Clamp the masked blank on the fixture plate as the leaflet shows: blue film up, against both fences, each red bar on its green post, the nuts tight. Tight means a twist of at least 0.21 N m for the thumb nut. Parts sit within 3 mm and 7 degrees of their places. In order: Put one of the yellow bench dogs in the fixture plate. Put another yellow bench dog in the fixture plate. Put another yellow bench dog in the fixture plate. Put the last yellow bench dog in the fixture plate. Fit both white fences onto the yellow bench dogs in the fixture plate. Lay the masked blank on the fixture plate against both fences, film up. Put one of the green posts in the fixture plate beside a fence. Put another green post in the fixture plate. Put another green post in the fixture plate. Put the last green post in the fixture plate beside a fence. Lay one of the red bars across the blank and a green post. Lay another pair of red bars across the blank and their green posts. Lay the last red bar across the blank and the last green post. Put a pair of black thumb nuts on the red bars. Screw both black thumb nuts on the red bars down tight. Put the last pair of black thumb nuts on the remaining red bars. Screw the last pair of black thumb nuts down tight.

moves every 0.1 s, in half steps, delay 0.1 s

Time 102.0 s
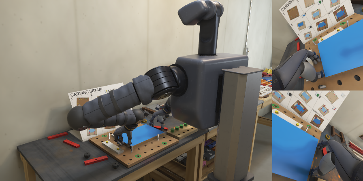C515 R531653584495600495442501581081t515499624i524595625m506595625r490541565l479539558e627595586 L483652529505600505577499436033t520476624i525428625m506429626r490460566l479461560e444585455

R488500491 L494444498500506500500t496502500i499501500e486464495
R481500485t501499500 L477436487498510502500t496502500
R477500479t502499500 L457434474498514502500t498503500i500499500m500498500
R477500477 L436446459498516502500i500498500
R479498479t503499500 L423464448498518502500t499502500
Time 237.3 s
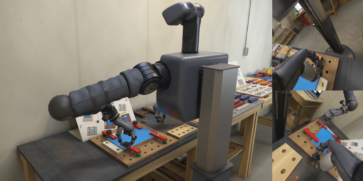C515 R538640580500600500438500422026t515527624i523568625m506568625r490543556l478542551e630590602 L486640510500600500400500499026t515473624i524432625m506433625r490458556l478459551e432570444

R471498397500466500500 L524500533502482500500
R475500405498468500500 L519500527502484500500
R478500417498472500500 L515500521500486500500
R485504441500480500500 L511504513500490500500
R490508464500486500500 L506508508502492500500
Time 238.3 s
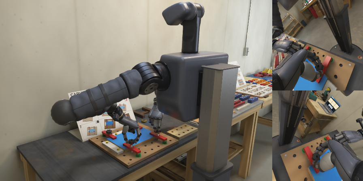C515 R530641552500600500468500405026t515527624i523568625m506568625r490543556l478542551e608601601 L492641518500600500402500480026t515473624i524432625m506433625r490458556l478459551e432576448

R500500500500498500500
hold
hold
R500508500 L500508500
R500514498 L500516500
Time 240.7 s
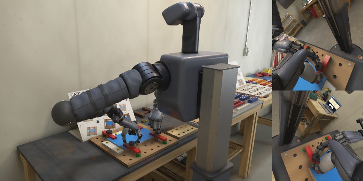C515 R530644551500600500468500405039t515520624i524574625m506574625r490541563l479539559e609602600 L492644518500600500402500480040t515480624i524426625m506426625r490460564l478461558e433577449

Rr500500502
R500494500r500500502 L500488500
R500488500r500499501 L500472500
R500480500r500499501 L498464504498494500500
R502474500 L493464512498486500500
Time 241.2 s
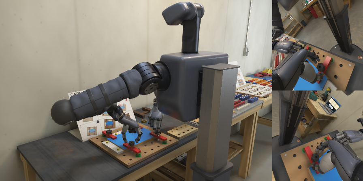C515 R530642551500600500468500405039t515520624i524574625m506574625r490540566l478539559e608602601 L492640518500600500402500480040t515480624i524426625m506426625r490460566l479461560e432576448

R498470506t500498500i500502500m500502500 L487472521500476500500t500502500i500498500m500499500
R491472514 L479484529500468500500
R483478523 L476494535500466500500
R476488535 L476498537500464500500
R470494544 L476500537500464500500
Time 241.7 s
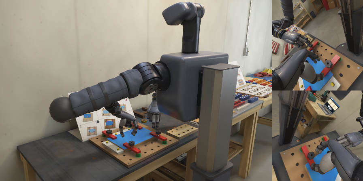C515 R528635555500600500468500405043t515518624i524576625m506576625r490540566l479539559e606599603 L487635525500600499411500455043t515482624i524424625m506425625r490460566l479461560e432573447

R466498548500498500500 L476500537502464500500
R467500550 L476500537502464500500
R466500548 L476500537500462500500
R468500546 L476500537500462500500
R470502546 L476500537500464502500
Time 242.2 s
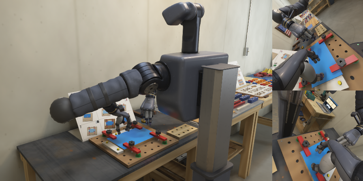C515 R518635568500600500469500405043t515518624i524576625m506576625r490540566l479539559e600596605 L481635536501600500432500427043t515482624i524424625m506425625r490460566l479461560e432574448

R472502541500498502500 L476502537500464502500
R476502537 L476504537502464500500
R480504533 L478504533502466500500
R481506527e482490505 L481506527500470500500
R487510519 L487510521500476500500
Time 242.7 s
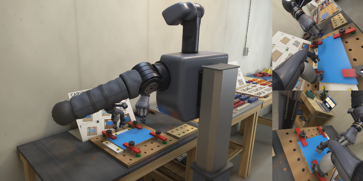C515 R512636579500600500470500405043t515518624i524576625m506576625r490540566l479539559e594595606 L474636545500600500459500409043t515482624i524424625m506425625r490460566l479461560e432578451

R493512510 L493512512500482502500
R498512504 L498510504500488502500
hold
hold
L500500500
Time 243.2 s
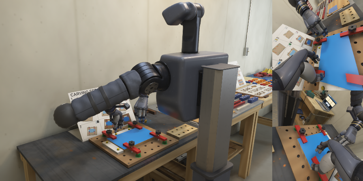C515 R510638581500600500470500405043t515518624i524576625m506576625r490540566l479539559e592594606 L473638548500600500471500404043t515482624i524424625m506425625r490460566l479461560e433581452

hold
B496500500
B485500500
B470500500
B456500500
B448500500
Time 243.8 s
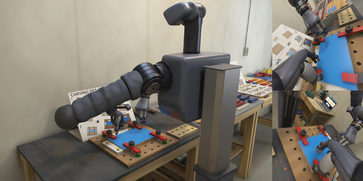C515 R513639576500600499470499405043t515518624i524576625m506576625r490540566l479539559e596594601 L476639544500600499470499405043t515482624i524424625m506425625r490460566l479461560e437581447

B446500500
B451500500
B461500500
B474500500
hold
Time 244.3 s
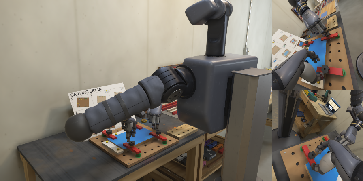C515 R529638553499600500470500405043t515518624i524576625m506576625r490540566l479539559e611594579 L492638520500600500470500405043t515482624i524424625m506425625r490460566l479461560e451581425

hold
hold
hold
hold
R504498496
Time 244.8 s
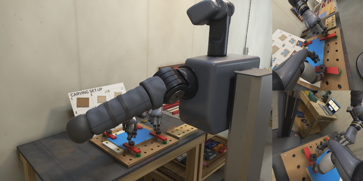C515 R530638552500600500470500405043t515518624i524576625m506576625r490540566l479539559e612594577 L492638519500600500470500405043t515482624i524424625m506425625r490460566l479461560e453581423

R502508498 L502508498500502500500
R500518498 L500518498
R500524498 L500524498500502500500
R500522498t500504500i500496500m500496500 L502522498t500496500i500504500m500504500
R500516500t500512500i500489500m500489500 L502516498t500488500i500511500m500512500
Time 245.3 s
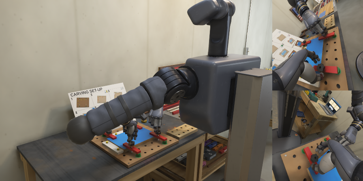C515 R530641551500600500470500405043t515518624i524576625m506576625r490540566l479539559e613596576 L493641518500600500469500405043t515482624i524424625m506425625r490460566l479461560e453582423

R500508500i500489500m500489500 L500510500i500511500m500511500
R500504500t500503500i500499500m500499500 Lt500496499i500501500m500502499
Rt501508498i500500499m500499499r500500498l500500498 Lt501490497i499501499m500503497r500500498l500499498
Rt501515495i499497498m500496497r500500497 Lt502482495i499505498m500506497r500500497l501500497
R500502500500502500500t501518494i499494498m500493497l501500497 L500500500500504500500t502481495i499507498m500508497l501500497
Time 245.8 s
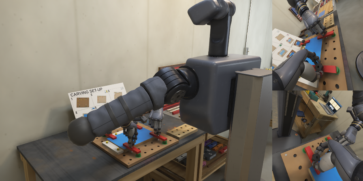C515 R530644551500600500470500405029t515525624i524568625m506569625r490540566l478539559e612596575 L493644518500600500469500405028t515475624i524432625m506432625r490460565l479461559e454583423

R500500498500520500500t501519495i499492499m499491498r500500497 L502500500500524500500i499507498m500509497r500500497l501500497
R500500498500542500500t501518495r500500497l501501498 L502500500500546500500t501482495r500500497
R500500498498562500500r500500497l501501498 L500500500500564500500l500500498
R500500500500574500500r500500497l500500498 L502500502500576500500t500485496i500505499m500507498r500500497l500500498
R500500500500582500500r500500497l500500498 L502500502500586500500t500488497i500504499m500506498l500500498
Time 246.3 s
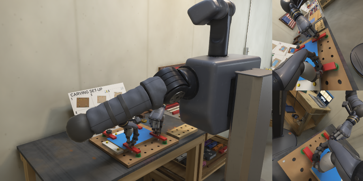C515 R530644551500600500444500417025t515527624i524566625m506567625r490540561l479540555e619598575 L493644518499600500442499419025t516473624i523433624m506433624r490460561l479461555e452581426

R500502500500592500500 L502500502500598498500t500486496i500505499r500499497l500499498e494510572
R500502500500600502500t502518495m500492497r500501498l500501498 L502502500500606498500t500484496i499506499m500507498
R500502500500602502500 L502500500500610500500t501481495i499507499m500508498l500499499
R500502500500602500500 L502500500498610500500r500499499l500499499
R500500500500602500500i499493498r499501499l500501499 L504502502498610500500i499506498e513506603
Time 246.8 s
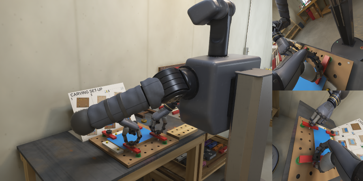C515 R530644551500600500402500480025t515527624i524566625m506568625r491540558l479541552e632605568 L492644518500600501401500487025t516474624i524434625m506433625r490459557l479460552e451584445

R500500502500604500500 L504502500498608500500r499499499l500499499
R500502502500604498500 L502500500498608502500e519492589
R502500502500584498500r500501499 L502500500498588502500
R502500502502542498500 L502500500498546502500t498481494r500499499
R502500502502512498500
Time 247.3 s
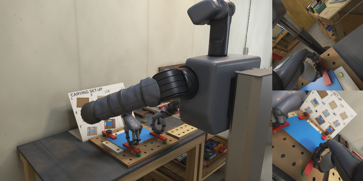C515 R530644551499600499430500572025t515527624i524566625m506567625r490542557l478542551e624621550 L493644518500600500440500580025t517474624i524433625m507433625r490458556l478458551e455583468

hold
hold
R502500500500506498500t501510498i499496499m500496499 L504500498500506500500t499490497i499504499m500504498e498494506
Rt500501500i500499500m500499500 Lt500499500i500501500m500501500e496486508
R502500500500484498500t500499500i500501500m500501500 L504500498500484500500t500501500i500498500m500499500e492484496
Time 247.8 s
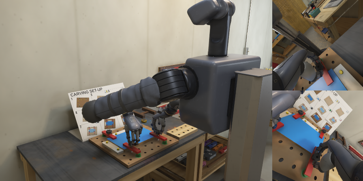C515 R530644551499600500436500577025t515527624i524567625m506568625r490542556l478542551e622622549 L492644518500600500447500584026t516474624i524434625m507433625r490457556l478458551e455583470

R502502498500456500500t500498500i500503500m500503500 L502500500500456502500t500502500i500497500m500497500
R502502498500424500500t500497500i500503500m500503500 L502502500500426502500t500502500i500496500m500496500
R502500498500402500500 L500502498500402500500
R500498498500392500500i500501500 L498500498500392500500i500499500
R500498498500392500500r500499502l500499501 L498500498502390500500i500501500
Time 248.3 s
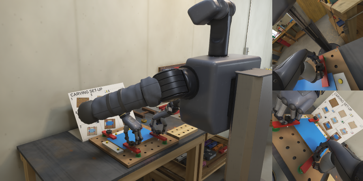C515 R530644551500600500407500536033t515523624i524570625m506571625r490542556l478542551e630614559 L493644518500600500412500548034t516478624i524429625m507429625r490457556l478458551e452582460

R500498500498394502500i500501500r500500503l501498502 L498500498502392500500
R500498502498396502500t500499500i500501500m500501500r500499503l500499502 L498500498502396500500m500499500r500500501
R500498502498402502500m501501500r500499507l500499505 L500500500502402500500t499500500i500499500r500501502l500501501
R500498500498408500500l500499505 L500500500502408500500r500502506l501502505
R500500498498412500500l500500503 L498500500502412500500i500498500r500501504l500501504
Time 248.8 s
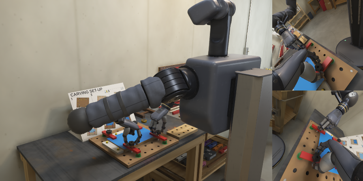C515 R530644551500600501418501443035t515522624i524572625m506572625r490541561l478540554e627598574 L493644518499600499411499454034t516478624i524430625m507428625r490458557l478459551e450580436

R498500498498416500500r500500502l500500502 L500498498502414500500l500500504e511502449
R500500498498416500500 L502498500502416500500r500500502l500501504e524532453
R500498500500412500500r500500501 L502500500502414500500i500499501l501501504e540564456
R500498500500410500500l501500501 L502500500500408502500r500500502e552586467
R500500500502404500500t500504500i500495500m500495500l501499501 L498498500500402502500t499495500i500504500m500505500r500501504
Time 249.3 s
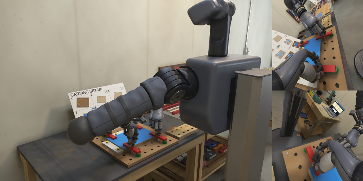C515 R531644551499600500486500401035t515522624i524572625m507572625r490540565l478540558e609594577 L493644518501600499472500404035t516478624i524428625m507428625r490459562l478461558e455585422

R500500500502398500500 L496498502502394502500i500506500
R498500500502404498500t500499500i500495500m500495500e417468488 L498498502502402502500i500506500m499500500
R498500498502422498500t499500500e432450497 L500498500500420502500t500501500i500505500m500498500
Rt499506499m500498499e464456506 L500500498498462504500t501496499i500502499m500504499
R500500500500516500500t500515497i499495499m499495498r500500497l500501498 L500500498498514504500t502488497i499504498m500508498r500499498l500500498
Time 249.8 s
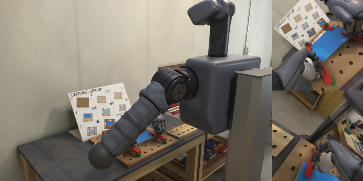C515 R530644551499600499561500421030t516522624i524567625m507567625r490540566l479539559e587585575 L493644518501600501550500414029t514475624i524433626m506430625r490460566l479461559e470608425

R502500500500558500500t501521495i499491498m499492497l501500497 L498500498498558502500t502486497i499506498m500509498r500500497
R502500500500584500500t502520495i499491497r500500497l501500497 L500500498498586500500t501485496i499507498r500500497l501500497
R502500498500594500500t504521495i499491497m500491497r500500497l501500498 L500500498500596500500t500484495i499508498m500508497r500500497
R502500498498594500500i498491497r500500497l500500498 L500500498502594500500t499482495i498509498m500509497r500500497l501499498
R502500500498592500500r500500497l500500498 L500500500502592498500r500500497l500499498
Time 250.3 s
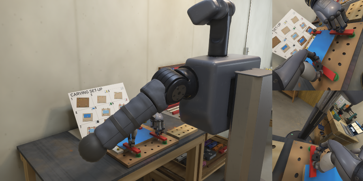C515 R530644551500600501520501402025t514525624i524565625m506565625r490540562l479539556e599587578 L493644518499600499507499400025t516473624i524433625m506432625r490460562l479461556e461594421

R502500500500588500500r500500497l500500498 L500500500500588498500r500500497l500500498
R502500498500586500500 L500500500500586500500l500500498
R502500498498588502500t505520494r500501498l500501498 L500500500500588500500r500499497l500499498
R504500498498590502500e574502498 L500500500500590498500
R504500498500592500500e565516487 L500500502500594498500
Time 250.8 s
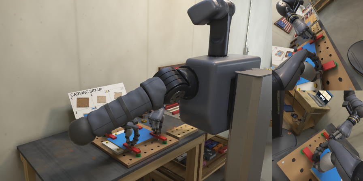C515 R530644551500600500448501414025t514525624i524565625m506565625r491540559l479539553e620591579 L493644518499600499438499422025t515473624i524434625m506432625r490460559l479460553e453584427

R502500498500594500500i498490497r499501499l500501499e556548463 L502500502500596498500r500499499l500499499
R504500498498598502500 L502500500500598498500
R504500496500600502500 L502500500500602500500
R502500496500600500500i499489497m500490496r500501499l500501499 L504500502500604500500i499508498r499499499l500500499e507504596
R502500496500602500500 L504500502500602500500
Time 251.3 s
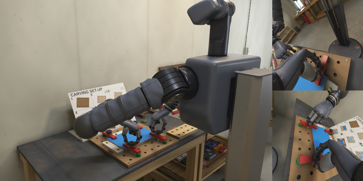C515 R530644551500600500400500495025t514527624i523566625m506566625r490541557l478541551e632601571 L492644518500600500400500508025t515473624i524434625m506432625r490459557l478458551e453588447

R502500496500602500500 L504500500500602500500e512494587
R502498496500600500500 L504498500498602500500e512480585
R502498496500574500500 L504498500498576500500t499481494i499507498r500499500e507476564
R502498496502536500500 L504500500498534500500
R502498496502510500500 L504498500500510500500
